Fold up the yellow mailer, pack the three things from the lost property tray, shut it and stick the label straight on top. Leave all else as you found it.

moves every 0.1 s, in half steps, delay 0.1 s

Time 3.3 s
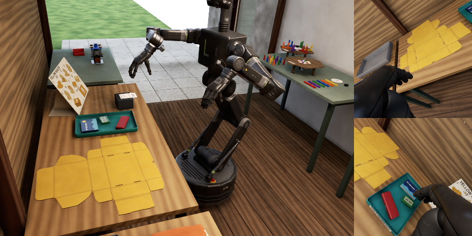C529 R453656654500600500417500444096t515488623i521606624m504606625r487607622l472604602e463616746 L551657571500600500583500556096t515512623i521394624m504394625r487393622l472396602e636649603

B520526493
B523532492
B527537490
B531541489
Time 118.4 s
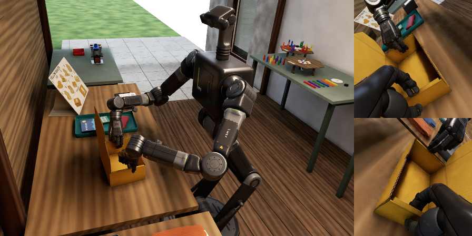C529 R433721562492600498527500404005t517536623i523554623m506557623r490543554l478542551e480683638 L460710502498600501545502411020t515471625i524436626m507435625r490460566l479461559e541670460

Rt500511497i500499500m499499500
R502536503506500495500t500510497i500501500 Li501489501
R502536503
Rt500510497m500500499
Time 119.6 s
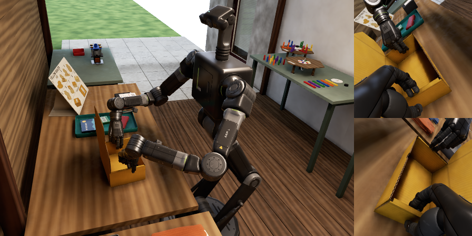C529 R433722561491600501526503404008t515533624i523555623m506558623r490543554l478542551e480683638 L460710502499600502544502410020t515471625i524436625m506436625r490460566l479461559e541670460

R500444503t501498500i500504501m500503501 Lm501500500
R496406501498508497500t500493500i501509501m500508501r500498504l501498502
R496394501491520494500t499493501i501510502m500509502l500499503
R495392504482532493500t499493501i501509502r500498507l500499504
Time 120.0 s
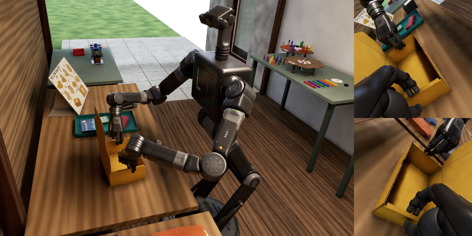C529 R433712562492600501525503403016t516530623i523560624m506562623r490543555l478542552e477680639 L459710502499600501544502410020t515471625i524436625m506436625r490460566l479461559e542670460

R494394505477542492500m500504501l500499502 Lm500499500
R489396506474548492500i500503500m500502501l501498504
R488396504471550492500r500500502
R489398496471550492500r500500502l501499504
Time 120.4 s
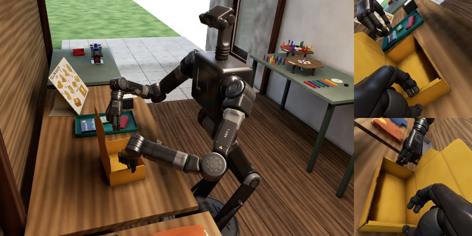C529 R432691562495599488498488401031t515523624i524569626m506570625r490541562l478540555e477679643 L459710502499600502544502410020t515471625i524436625m507436625r490460566l479461559e542670460

R489398486471550492500i500501500r500500502l501500502
R489402468471552492500r500500502
R488410454473550491500r500500502l500500501
R488416441473550491500
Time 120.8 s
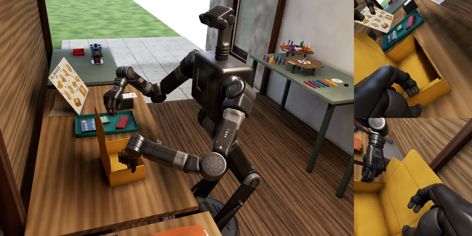C529 R430670559493595471464470412032t515523624i524570625m506570625r490541564l479539559e478680642 L459710502499600501544502410020t515471625i524436625m507435625r490460566l479461559e542670460

R489418436471550492500
R483430428471550492500
R474446419471552492500
R465468411474548492500e494492416
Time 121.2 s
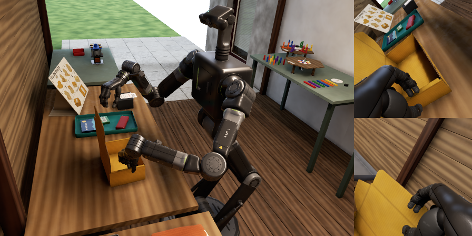C529 R428654547485589456435458436032t515523624i524571625m506570625r490541565l479539560e475680628 L459710502499600501544502410020t515471625i524436625m507435625r490460566l479461559e542670460

R459484406480538493500e479474446
R463504425486524495500e474470482
R478530461492512499500e490490510
R491552492
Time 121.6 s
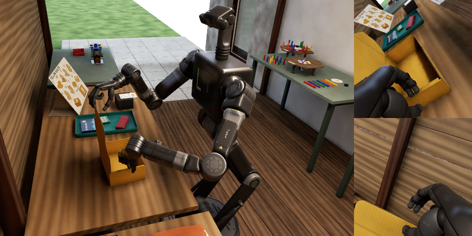C529 R420649529477583449420454462032t515523624i524571625m506570625r490541565l479539560e472676615 L460710502499600502544502410020t515471625i524435625m507435625r490460566l479461559e542670460

R498560504
R500544503
R498526501
hold
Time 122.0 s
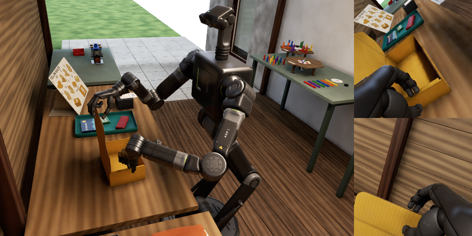C529 R420659528476582448419453464032t515523624i524571625m506570625r490541565l479539560e475680619 L459710502499600502544502410020t515471625i524436625m507435625r490460566l479461559e542670460

R497504500502500499500
Rr500499501
hold
Rt500503500i500498500m500497500
Rt500506500i500496500m500495500
